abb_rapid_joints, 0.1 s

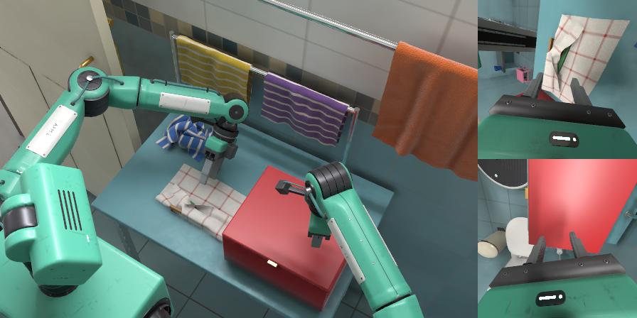R joints 100 66 -85 120 -79 100 -56, 476 -320 232, 0 0 -100, 93 36 0, 50. L joints 92 13 -107 72 131 -99 -31, 541 33 92, -66 0 -75, 75 6 -66, 58. Torso joints 559. Base. Camera -87 -480 1328, 48 31 -82, 53 -85 -1
T_ROB_R: MoveAbsJ [100.1,65.8,-84.8,120.2,-79.4,100.1,-55.8], vmax, fine, tool0;
T_ROB_R: g_MoveTo 49.6;
T_ROB_L: MoveAbsJ [91.7,13.4,-106.8,71.8,130.7,-98.6,-31.3], vmax, fine, tool0;
T_ROB_L: g_MoveTo 57.8;
Set_torso [559.4];
Set_base [0.0,0.0,0.0];

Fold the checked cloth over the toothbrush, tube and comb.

T_ROB_R: MoveAbsJ [99.4,61.4,-84.3,119.0,-79.3,99.7,-57.5], vmax, fine, tool0;
T_ROB_L: MoveAbsJ [93.5,14.9,-107.7,74.0,129.3,-96.0,-25.3], vmax, fine, tool0;
T_ROB_L: g_MoveTo 56.1;
Set_base [0.0,-0.3,0.0];
